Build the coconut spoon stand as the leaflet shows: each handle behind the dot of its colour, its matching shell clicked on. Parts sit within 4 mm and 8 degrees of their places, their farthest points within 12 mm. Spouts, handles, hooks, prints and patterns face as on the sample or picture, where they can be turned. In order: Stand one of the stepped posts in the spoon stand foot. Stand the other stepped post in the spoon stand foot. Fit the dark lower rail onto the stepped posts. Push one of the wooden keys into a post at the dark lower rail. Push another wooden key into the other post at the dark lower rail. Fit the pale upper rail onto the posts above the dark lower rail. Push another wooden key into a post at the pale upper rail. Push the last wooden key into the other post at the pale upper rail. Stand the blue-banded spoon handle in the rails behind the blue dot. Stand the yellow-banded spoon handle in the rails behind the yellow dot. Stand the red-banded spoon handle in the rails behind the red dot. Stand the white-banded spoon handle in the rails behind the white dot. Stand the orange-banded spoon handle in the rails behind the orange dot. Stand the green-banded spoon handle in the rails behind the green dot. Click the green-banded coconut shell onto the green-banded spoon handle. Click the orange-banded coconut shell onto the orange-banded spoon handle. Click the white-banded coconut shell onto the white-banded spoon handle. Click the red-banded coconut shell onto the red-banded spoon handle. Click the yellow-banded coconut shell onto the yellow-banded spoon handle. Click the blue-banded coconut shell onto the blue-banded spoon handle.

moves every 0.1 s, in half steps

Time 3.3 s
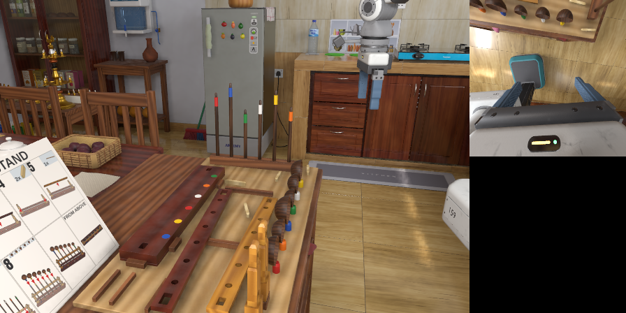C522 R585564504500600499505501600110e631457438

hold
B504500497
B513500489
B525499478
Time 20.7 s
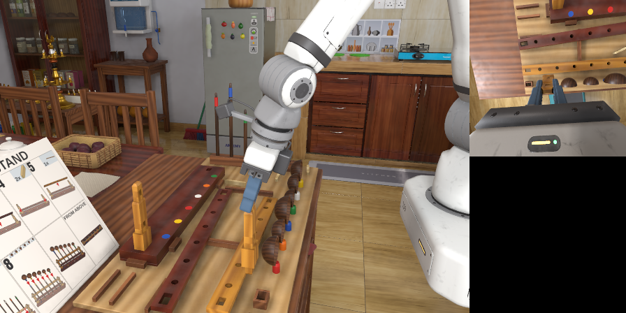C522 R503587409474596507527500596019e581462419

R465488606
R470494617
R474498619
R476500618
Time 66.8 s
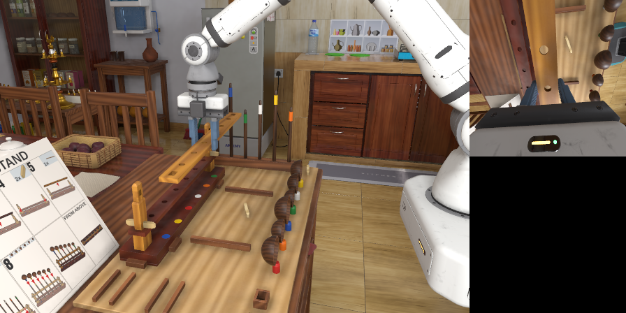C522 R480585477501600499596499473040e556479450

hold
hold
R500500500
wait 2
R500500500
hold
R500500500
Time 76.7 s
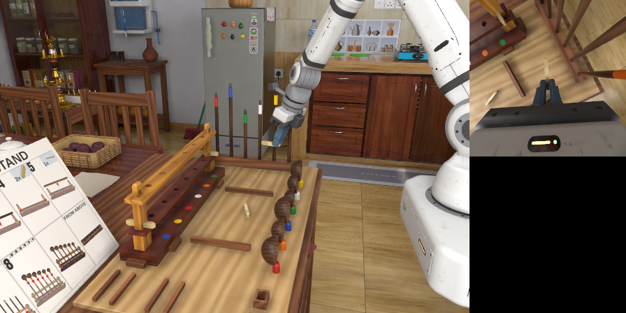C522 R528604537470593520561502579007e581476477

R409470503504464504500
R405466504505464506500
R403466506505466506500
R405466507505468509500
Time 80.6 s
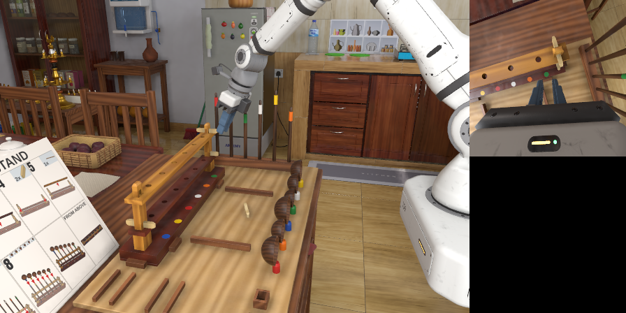C522 R488592530464592514546504589018e567481472

R522536435495534494500
R522538435495536494500
R521538433496536496500
R521538433496536496500
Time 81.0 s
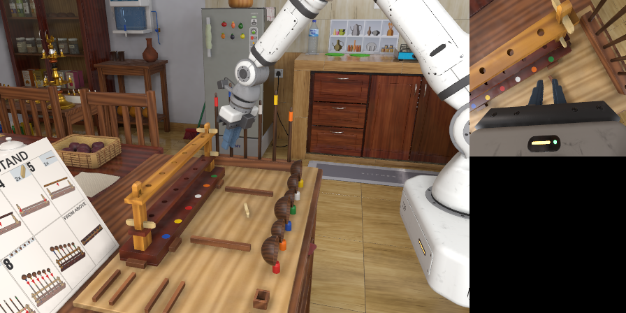C522 R493599517472594519566504575018e565479466

R522540435496536496500
R522540435499536496500
R522540435499536496500
R522540435500536497500
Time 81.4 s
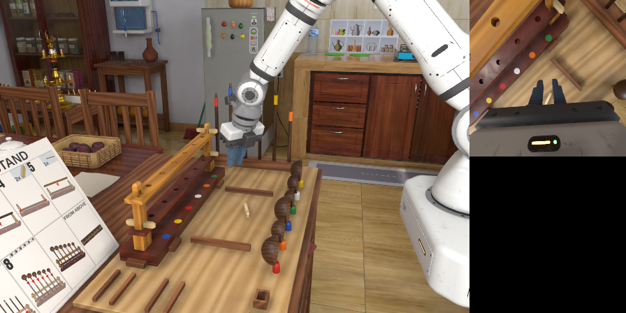C522 R498608502482595525584502554018e561479460

R522542435500536497500
R522542435501536499500
R522540435501536499500
R522540435501536499500
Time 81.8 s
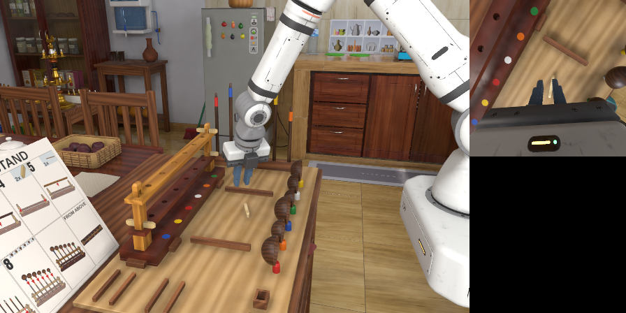C522 R503617489490595530595500532018e556480454

R519538437503534500500
R520536442503532500500
R514528456503524500500
R512518471500516500500
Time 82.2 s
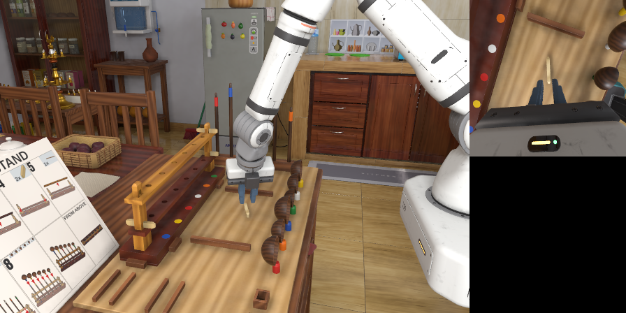C522 R506623478496594534599499513018e550484448

R505508488500508500500
R502502496
hold
hold
R500508503
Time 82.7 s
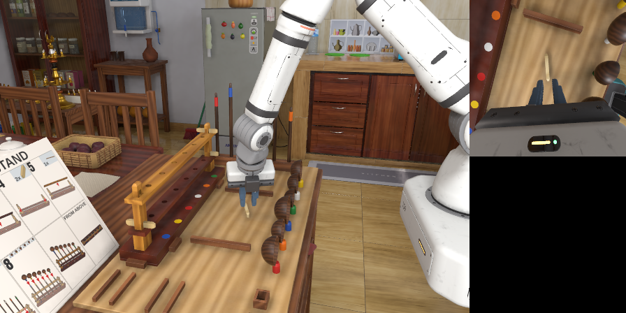C522 R507624477497594534599499511018e549484447

R500520506500502500500
R499536511
R498544515
R499540514
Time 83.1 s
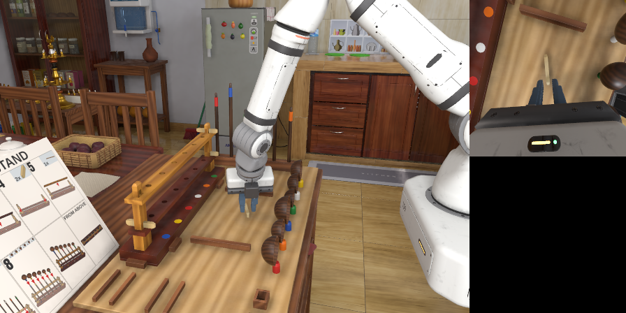C522 R507630479497594534600499510018e545489449

R499528511
R500514506
hold
R500500500500500500482
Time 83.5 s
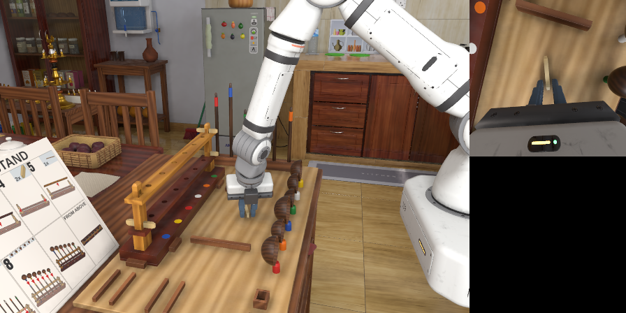C522 R507634481497594534599499510018e543492451

hold
hold
hold
hold
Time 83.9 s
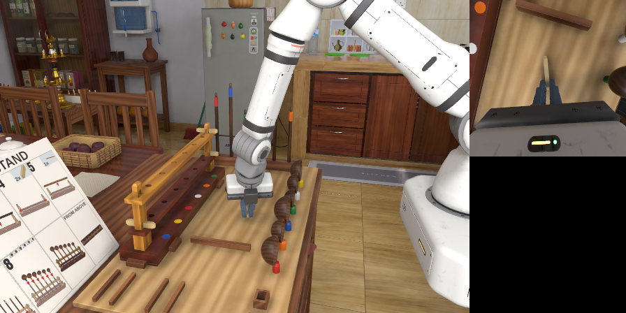C522 R506634481497594534600499510007e543492450

hold
R499486499
R498472494500496500500
R490458477497486500500
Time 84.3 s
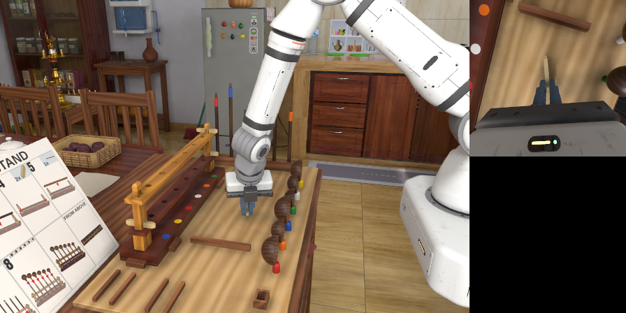C522 R506631480497594533599499511007e545490450

R484452461496474498500
R476452449496468498500
R474458443496464498500
R474462440496462498500
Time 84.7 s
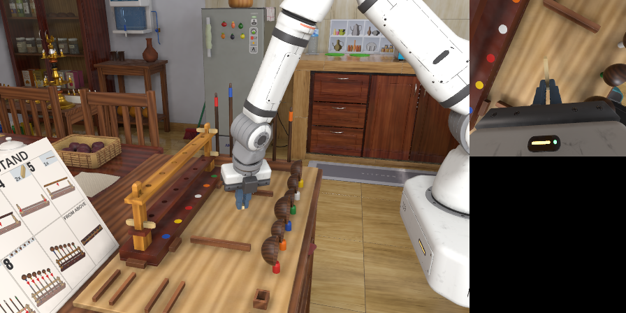C522 R502622471491595530595499531007e550483444

R472462442496462498500
R472460442496462498500
R471462443497462500500
R467462444497462500500
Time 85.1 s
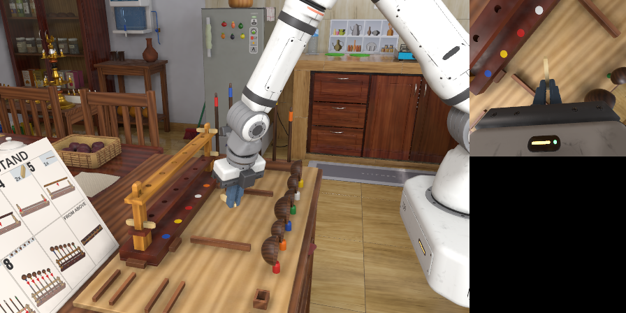C522 R496614459485596524583499555007e554478437

R462462445499464501500
R461460447499464501500
R458462446500462503500
R452460449500462503500
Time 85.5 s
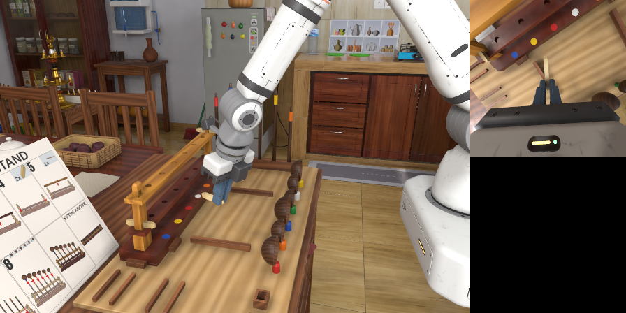C522 R488607448478596519566500575007e558475433

R448462450500462503500
R443462451503462503500
R442462453504464504500
R439462455504466504500
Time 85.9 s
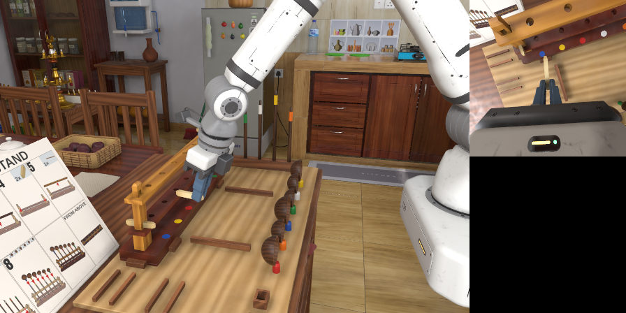C522 R477599438472595514545500589007e558474429

R439466461501468504500
R451474472501476504500
R468484483500484503500
R486492491501492501500
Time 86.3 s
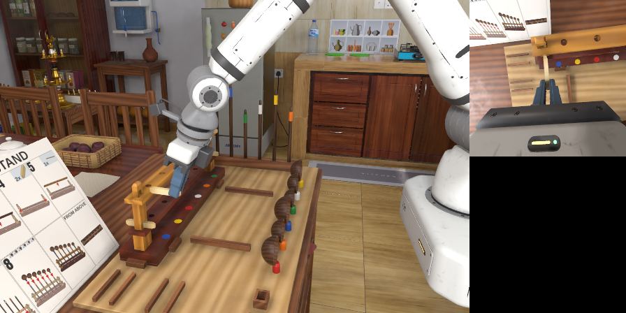C522 R468594432468594510530500596007e557475427

R495496497
hold
hold
hold
R494508502499500501509
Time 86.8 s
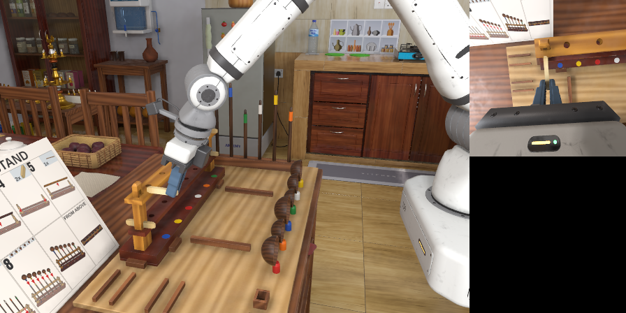C522 R466593431467594509527500596007e557476427

R487514506
R481516509499500501500
R477508507
R477502507
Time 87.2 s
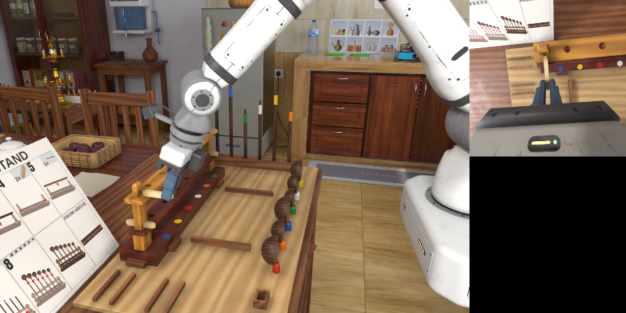C522 R463596432467594508527501596007e553478428

R474500507
R468500509499498501509
R462500512
R462498512500500500500
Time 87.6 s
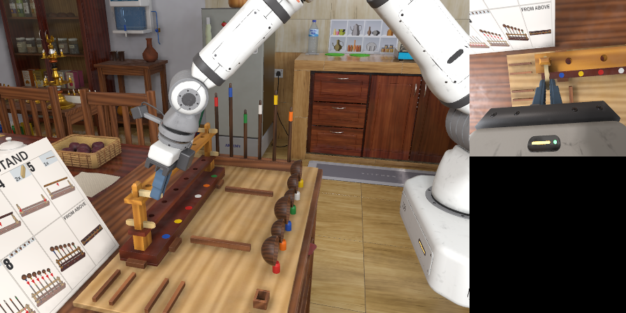C522 R457596434466594507526502596008e550481429

R468498509
R483500505
hold
hold
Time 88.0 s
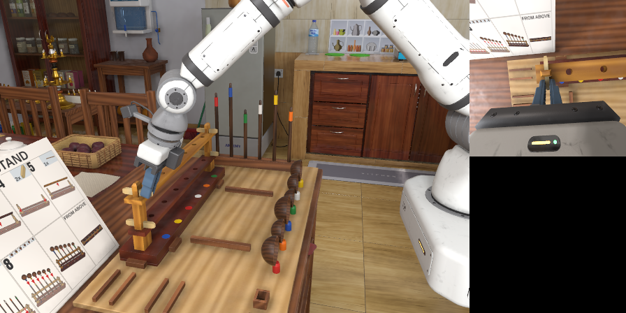C522 R453596435467594508527502596008e547484429

hold
hold
R499498501
R496498501501500499500
hold
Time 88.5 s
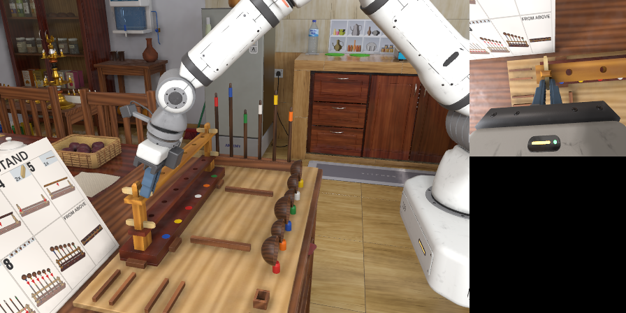C522 R452596435467594508527501596008e547484429

hold
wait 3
R500500500500500500510
hold
hold
